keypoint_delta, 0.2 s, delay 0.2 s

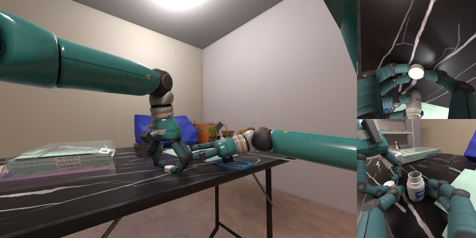R 32 100 480, -97 23 12, 12 1 99, 48, tips 0 -33 145, 12 32 147, -12 32 147. L -23 125 411, 12 97 19, -84 0 54, 24, tips 0 22 129, 12 -19 129, -12 -19 130. Camera 127, 0 -4 100, 100 0 0

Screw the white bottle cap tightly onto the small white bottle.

R500500500500499496501500505t500500500i500499500m500499500 L499500499513501489485501507t500496499i500504499m500504499
